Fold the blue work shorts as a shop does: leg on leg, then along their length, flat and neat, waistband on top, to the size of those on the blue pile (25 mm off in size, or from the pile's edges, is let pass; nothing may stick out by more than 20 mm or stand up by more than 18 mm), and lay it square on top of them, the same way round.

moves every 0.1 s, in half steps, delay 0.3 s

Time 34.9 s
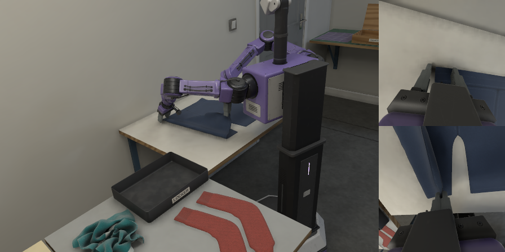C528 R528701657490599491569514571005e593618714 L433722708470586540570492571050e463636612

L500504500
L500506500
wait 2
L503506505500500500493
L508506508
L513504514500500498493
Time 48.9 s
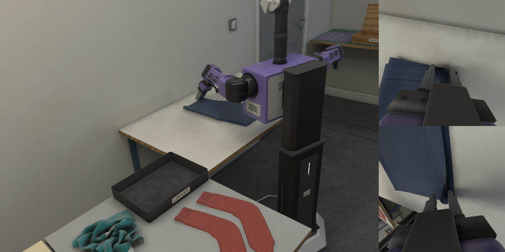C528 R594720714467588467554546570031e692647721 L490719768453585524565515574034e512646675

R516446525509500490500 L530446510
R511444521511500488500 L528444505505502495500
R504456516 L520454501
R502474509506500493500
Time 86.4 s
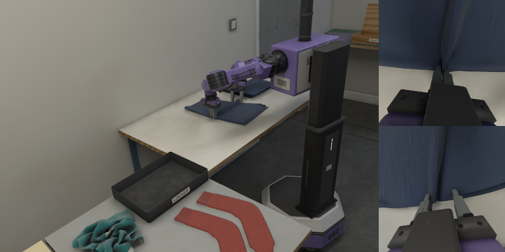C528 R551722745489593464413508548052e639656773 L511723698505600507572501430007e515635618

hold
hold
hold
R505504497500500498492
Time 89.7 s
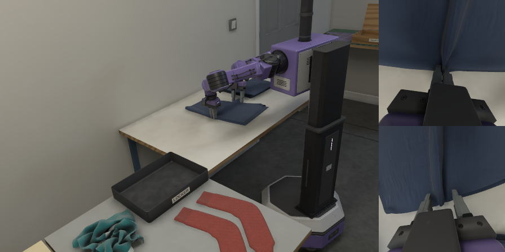C528 R552720742491596475419508558050e638653774 L511723698505600507572501430007e515635618

R483504485518508488500
hold
hold
hold
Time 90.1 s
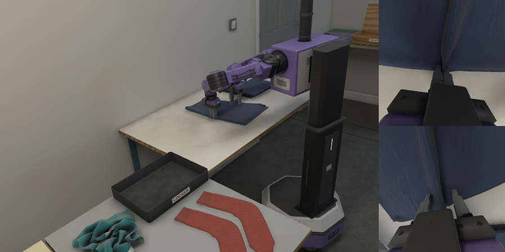C528 R548721738502600494428506569050e627647765 L511723698505600507572501430007e515635618

hold
R498508500
R498514500
R498518501
R498518501
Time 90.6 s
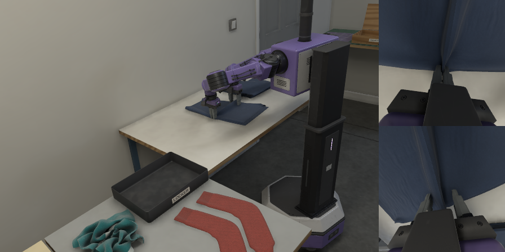C528 R548721737504600497428505570050e624647762 L511723698505600507572501430007e515635618

hold
hold
hold
R500506498498500500492
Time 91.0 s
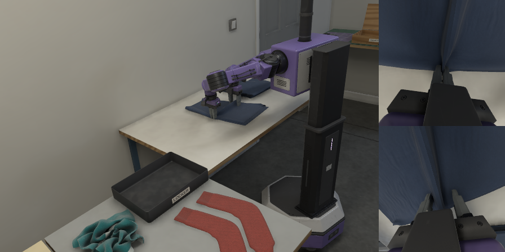C528 R548723738503600497428505570050e624648761 L511723698505600507572501430007e515635618

R503506497
R505506495499500498492
R506506493500500498492
R505506495500500498492e502510500
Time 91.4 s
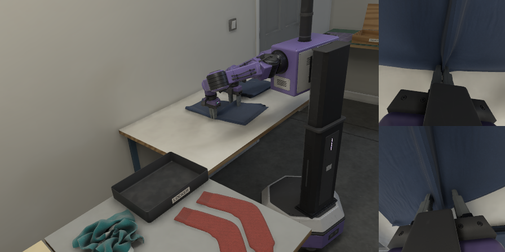C528 R548723738503600497428504570046e624648761 L511723698505600507572501430007e515635618

R503506497500500500492
hold
R500506500498500500497
hold
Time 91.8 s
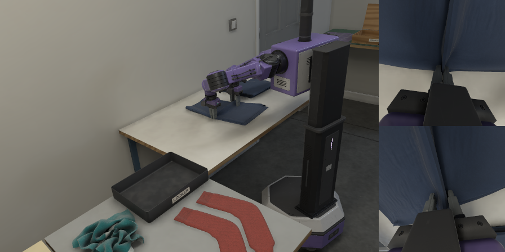C528 R548723737503600497428505570031e624648761 L511723698505600507572501430007e515635618

R500506502500500498500
hold
hold
R495506505502500500490
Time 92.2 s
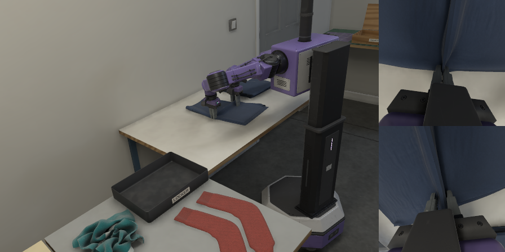C528 R549723736503600496428505570026e625649762 L511723698505600507572501430007e515635617

R491504510501500502490
R488504515503500503491
R485504517505500503491
R488504515505500503494
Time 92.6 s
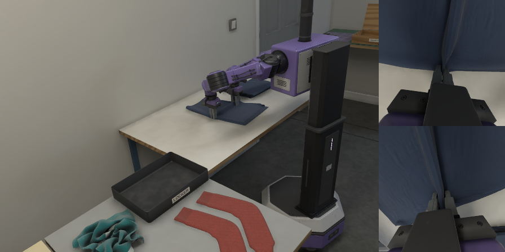C528 R548723736503600497428505569018e625649761 L511723698505600507572501430007e515635617

R491506510505500503494
R496506507505502503495
R499506506503502503495
R499506506502500500495
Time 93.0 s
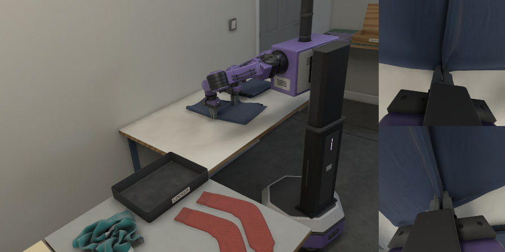C528 R547723738502600498428503569011e624648761 L511723698505600507572501430007e515635617

R499506506502500500500
hold
hold
hold
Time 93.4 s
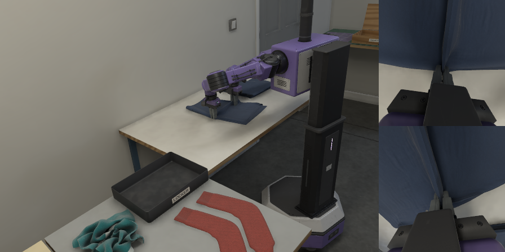C528 R547723738500600499428500570010e624648762 L511723698505600507572501430007e515635617

R499498504 L499496498
R501492502 L499484498
R502482500 L498468500
R505472497 L500456500
R505462495 L500444502
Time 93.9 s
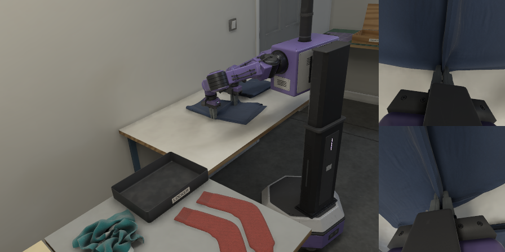C528 R547723738500600500428500569010e624648762 L511723698505600507572501430007e515635617

R505456495e502482509 L500440502
R505454495 L500438502
R505450497 L500438502
R505450497 L500438502
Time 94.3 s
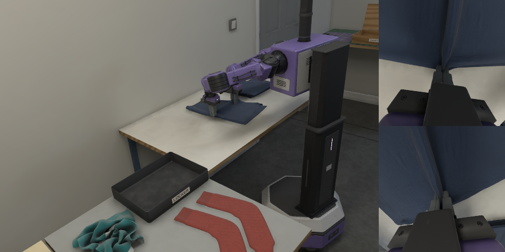C528 R547719738500600500428500570010e625645763 L511717698506600506572500430005e517636615

R505448497 L500440502
R503448497 L500444502
R503450497 L500450500
R500454498e500480502 L500458500
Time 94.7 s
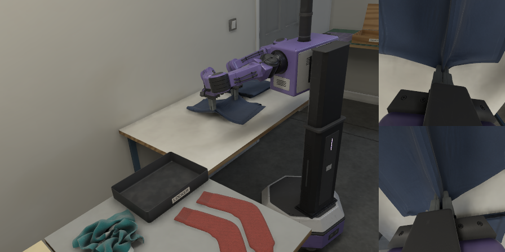C528 R547713737500600500428500570010e626642765 L511709698506600506572500430005e518636613

R502460499 L500464500
R502472499 L500476500
R502486500
hold
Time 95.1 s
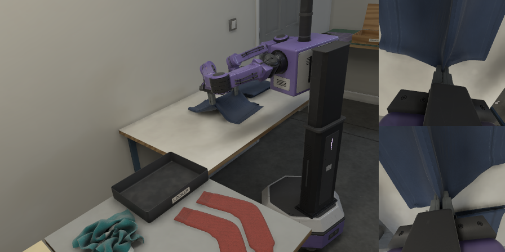C528 R548704737500600500428500570010e626637766 L510699698506600506572500430005e518636612

L500498500
hold
hold
hold
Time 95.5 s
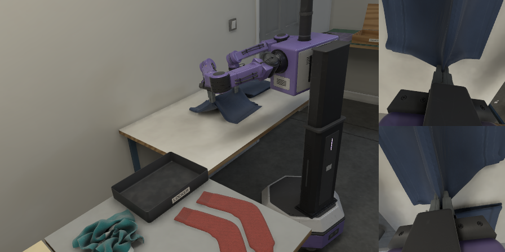C528 R548701737500600500428500570010e626635766 L510696698506600506572500430005e518636612

hold
R502498500
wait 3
R502488500 L502488500
R502478500 L500476500
R502464500 L500464500
R500456500 L500456500
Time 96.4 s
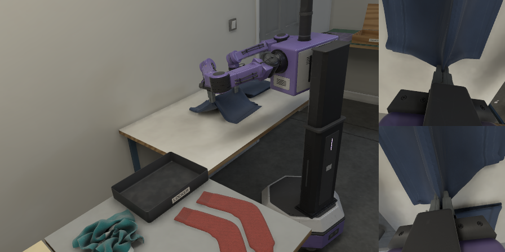C528 R548700737500600500428500570010e626635766 L510696698506600506572500430005e518635612

R500448500e502476500 L502448500
R500444500 L500444502
R500440502 L500438502
R500436502 L500436502
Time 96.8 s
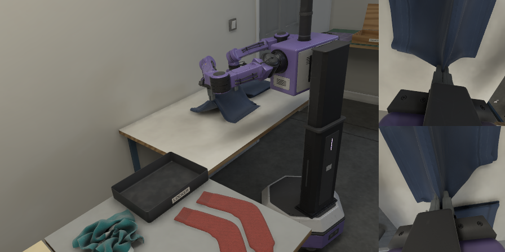C528 R548696737500600500428500570010e627632767 L510692698506600506572500430005e518635612

R500432502 L500432502
R500430500e503466497 L500432500
R500430500e500468494 L500430500
R500430500e498466491 L500430500
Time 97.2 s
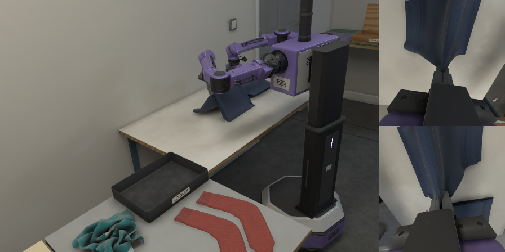C528 R548687737500600500428500570010e627628767 L510683699506600506572500430005e518635612

R500432502e502466492 L500432502
R500432502e499464489 L500432502
R500434502e501468490 L501436502
R500438500 L501438502
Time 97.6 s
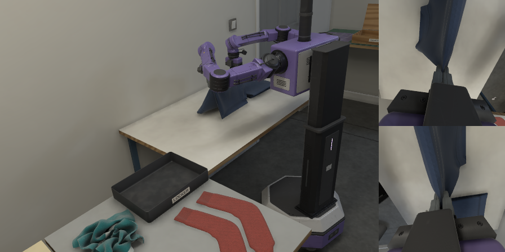C528 R548676737500600500428500570010e627622766 L510672699506600506572500430005e517633614

R500442500 L500442500
R500446500 L500446500
R500452500 L500452500
R500460500 L502460500
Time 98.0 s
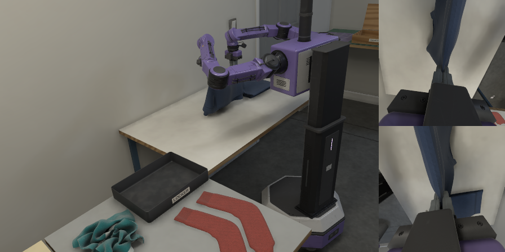C528 R548666738500600500428500570010e627617764 L510662699506600506572500430005e516630616

R502474500 L500472500
hold
R502494500
hold
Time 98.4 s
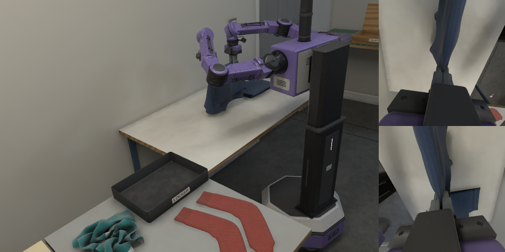C528 R547658737500600500428500570010e627613762 L510654699506600506572500430005e516628618

L502498500
hold
hold
hold
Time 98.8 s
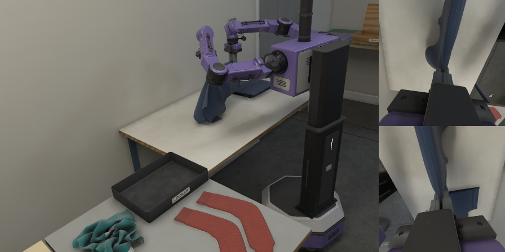C528 R548656738500600500428500570010e627611762 L510652699506600506572500430005e515627618

R500500500 L502498500
hold
hold
hold
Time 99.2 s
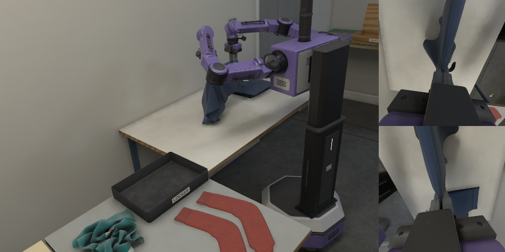C528 R548656738500600500428500570010e627611762 L510652699506600506572500430005e515627618

hold
hold
hold
hold
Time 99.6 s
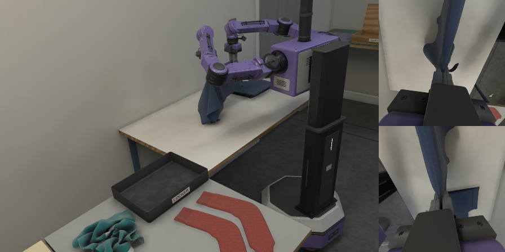C528 R547656738500600500428500570010e627611762 L510652699506600506572500430005e515627618

hold
hold
hold
hold
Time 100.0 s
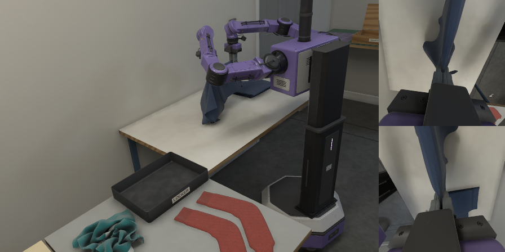C528 R547656738500600500428500570010e627611762 L510652699506600506572500430005e515627618

hold
hold
hold
hold
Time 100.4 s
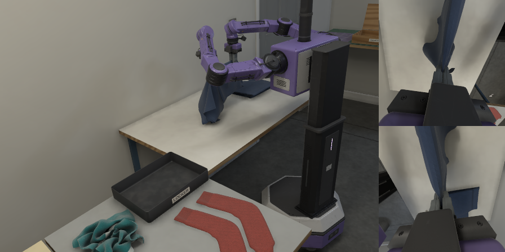C528 R547656738500600500428500570010e627611762 L510652699506600506572500430005e515627618

hold
hold
hold
hold
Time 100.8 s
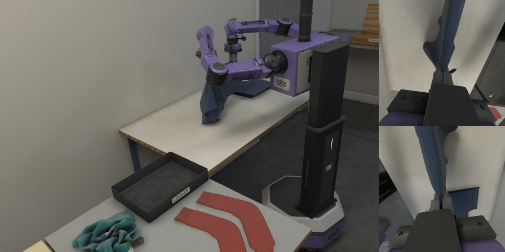C528 R547656738500600500428500570010e627611762 L510652699506600506572500430005e515627618

hold
hold
hold
hold
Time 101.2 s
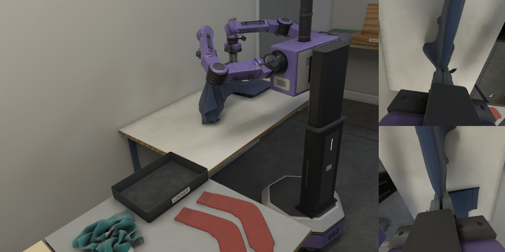C528 R547656738500600500428500570010e627611762 L510652699506600506572500430005e515627618

hold
hold
hold
hold
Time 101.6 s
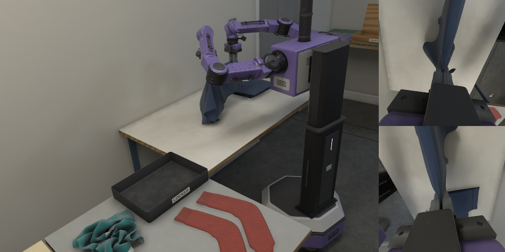C528 R547656738500600500428500570010e627611762 L510652699506600506572500430005e515627618

hold
hold
hold
hold
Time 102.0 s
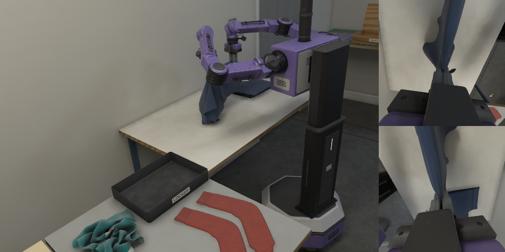C528 R547656738500600500428500570010e627611762 L510652699506600506572500430005e515627618

hold
R505500503497500503500 L505488503
R509500506492500506500 L510480509
R512502509489500512500e528520542 L514468512
R515502512486500515500 L517464515
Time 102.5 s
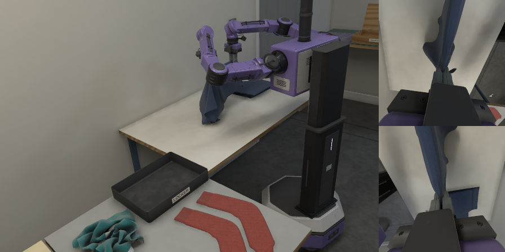C528 R547656738500600500428500570010e627611762 L510652699506600506572500430005e515627618

R514504512483500516500 L518458517
R514506512481500518500 L518456517
R509508506479500519500 L520454518
R505508503476500523500 L520452518
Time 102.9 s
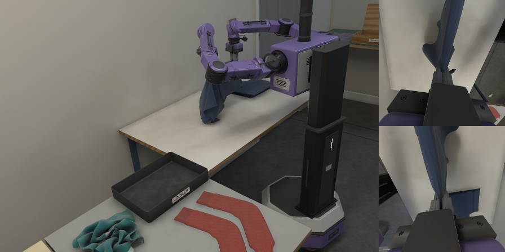C528 R549657739495600495428500570010e631614767 L511648701506600506572500430005e515624620

R502510500475500525500 L522450520
R500514500473500526500e541560542 L522448520
R499516498472500528500e540566537 L522448520
R497518497470500527500e542578536 L522448520
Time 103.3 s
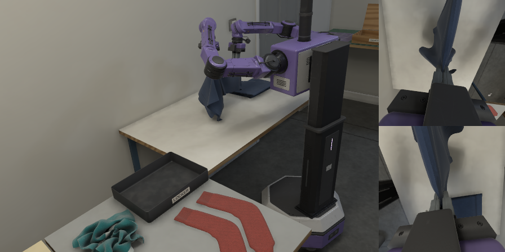C528 R550658740485598484428500570010e637619775 L514642703506600506572500430005e514619623

R495518495470500529500 L522450520e501466527
R492518492470500529500 L520452520
R489520487472500530500 L520456518
R484518483472500528500 L518456517
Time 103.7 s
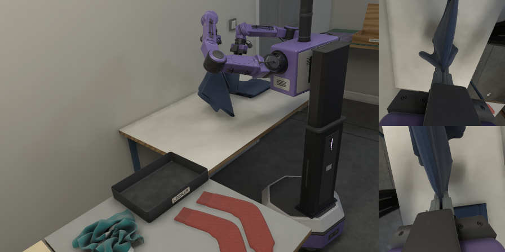C528 R550660740471591470428500570010e644629781 L518634707506600506572500430005e514614627

R479518478472500528500 L517460515
R473518475473500526500 L514464512
R472522472473500526500 L510476509
R470522472473500526500 L505484505
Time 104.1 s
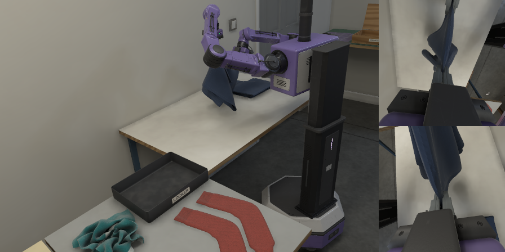C528 R549663738459581458428500570010e650641784 L520627709506600505572500430005e515608631

R469526469475500525500e505576479
R465528466475502525500
R464528464478502523500 L500496498
R464528464478502521500
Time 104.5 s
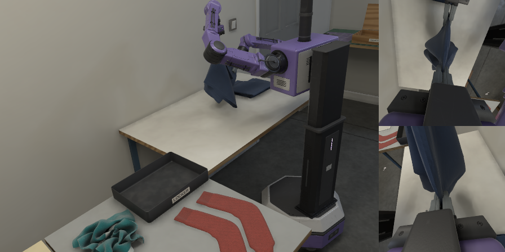C528 R544666734447565445428500569010e652651783 L523622711505600505572500430005e516605633

R466526464481500518500
R471524468483500516500
R479518478
hold
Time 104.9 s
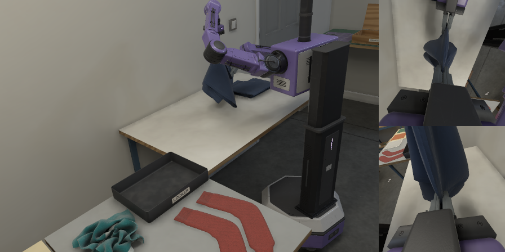C528 R538670728440550438428500570010e651662779 L522622711506600506572500430005e516605633

hold
L502496500
hold
hold
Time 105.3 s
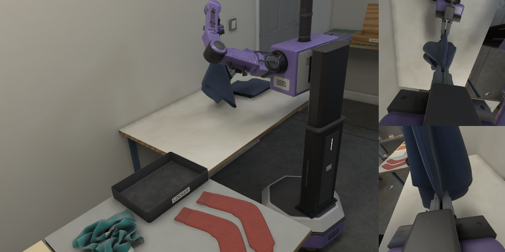C528 R534673725437541435428500570010e650668775 L522622711506600506572500430005e516605633

hold
hold
hold
hold
